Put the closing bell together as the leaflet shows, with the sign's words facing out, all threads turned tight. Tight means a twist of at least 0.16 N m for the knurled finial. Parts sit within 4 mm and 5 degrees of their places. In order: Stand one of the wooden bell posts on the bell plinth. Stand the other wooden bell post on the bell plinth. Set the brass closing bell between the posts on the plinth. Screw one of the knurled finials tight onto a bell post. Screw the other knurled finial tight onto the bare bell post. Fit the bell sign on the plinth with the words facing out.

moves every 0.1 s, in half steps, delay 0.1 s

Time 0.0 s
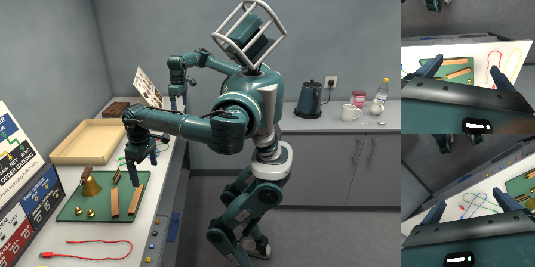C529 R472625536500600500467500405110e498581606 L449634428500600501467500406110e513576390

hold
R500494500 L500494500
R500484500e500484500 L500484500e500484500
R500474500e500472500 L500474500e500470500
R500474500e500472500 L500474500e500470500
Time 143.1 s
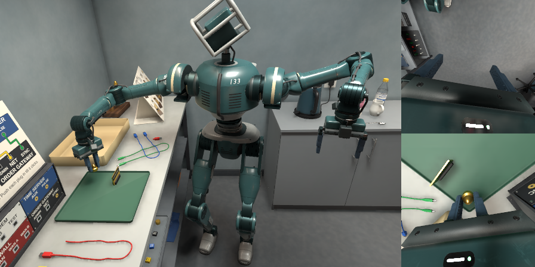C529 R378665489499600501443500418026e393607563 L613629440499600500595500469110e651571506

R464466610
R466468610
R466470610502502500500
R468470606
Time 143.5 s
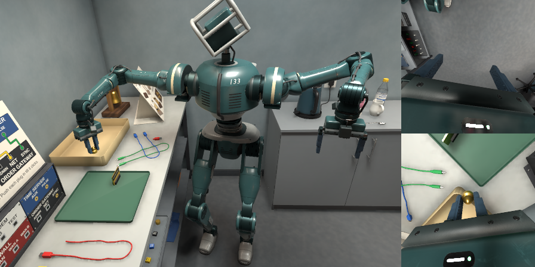C529 R371658514500600501441500419026e398586582 L613629440499600500595500469110e651571506

R468470600500502500500
R472474586
R480480568
R486486546
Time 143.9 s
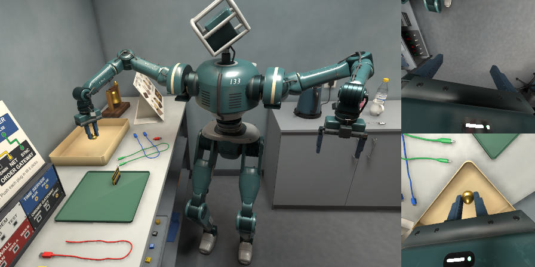C529 R365652533500600501441500419026e406574592 L613629440499600500595500469110e651571506

R490490528
R496494512
R498498504
hold
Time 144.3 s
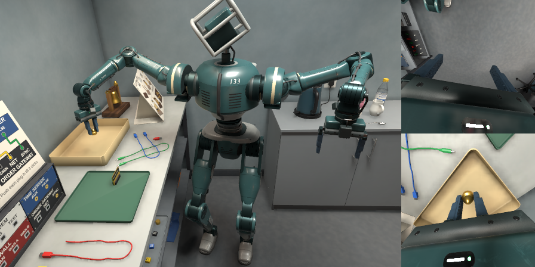C529 R364651537500600501441501419026e407572593 L613629440499600500595500469110e651571506

hold
hold
B496501500
B485502500
B476504500
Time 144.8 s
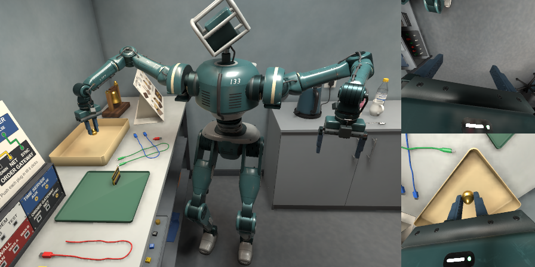C529 R365651538500600501441501420026e408573595 L614629442500600500595500469110e652571508

B475504500
B486502500
B490500500
B483498500
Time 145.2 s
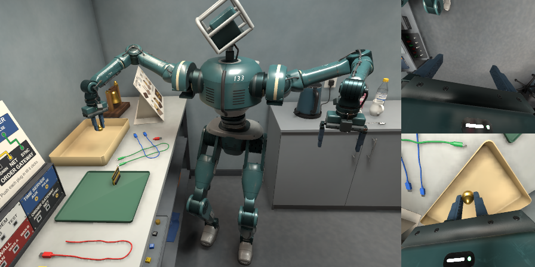C529 R368651546500600501441501420026e412572603 L618629450499600500595500469110e655571515

B476498500
B481499500
B489499500
B488497500
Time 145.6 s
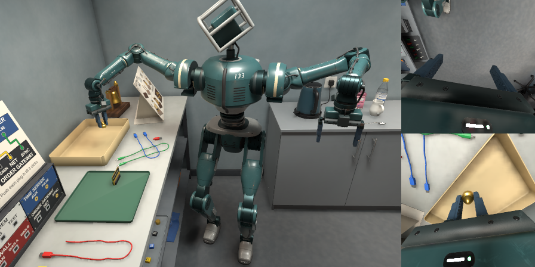C529 R370651554500600501441500420026e414572610 L620628458499600500595500469110e657571523

B480496500
B477496500
B486497500
B490497500
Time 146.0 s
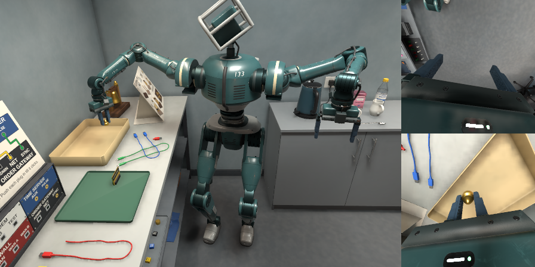C529 R371651563500600500441500420026e415572618 L621628466499600499595500469110e658571531

B485494500
B479492500
B482493500
B489496500
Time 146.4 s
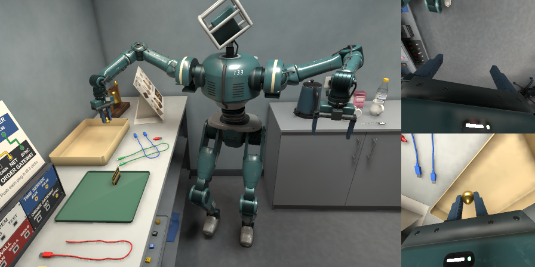C529 R371651570500600501441500420026e414572626 L620628474500600499595500469110e658571539

B488494500
B482490500
B480489500
B487493500
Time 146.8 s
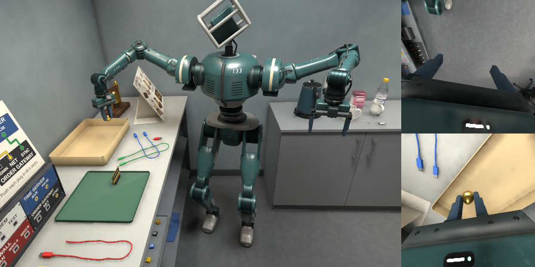C529 R369651577500600501441501420026e413573634 L619628481500600500595500469110e656571546

B495497500
B498498500
B497497500
B497497500
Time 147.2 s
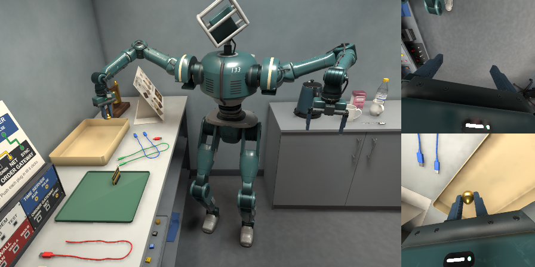C529 R369651579500600501441501420026e412573636 L618629483499600500595500469110e656571549

hold
B499500500
hold
B498499500
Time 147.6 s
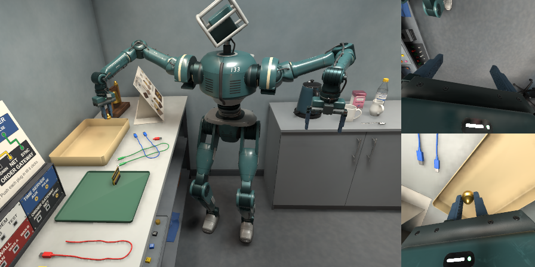C529 R369651580500600501441501420026e412573636 L618629484499600500595500469110e656571549

B498497500
B497497500
B497497500
B496497500
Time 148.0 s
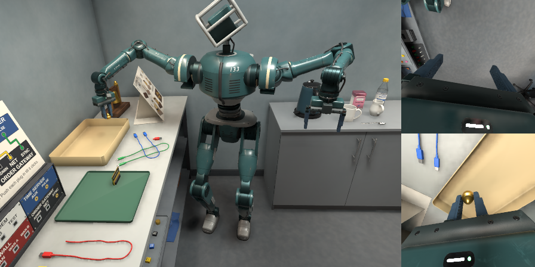C529 R368651581500600501441501420026e412573638 L617629485499600500595500469110e655571551

B496497500
B496497500
B497497500
B497497500
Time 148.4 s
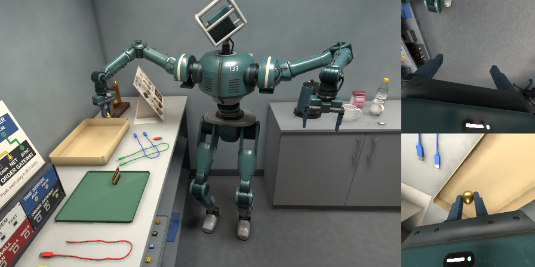C529 R367651584500600501441501420026e411573640 L616629487499600500595500469110e654571553

B496497500
B496497500
B497497500
B498498500
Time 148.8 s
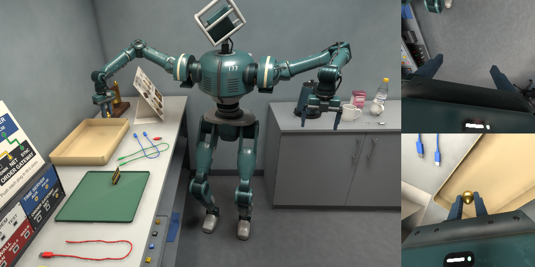C529 R366651585500600501441501420026e410573642 L616629489499600500595500469110e653571555

B498498500
B498498500
hold
hold
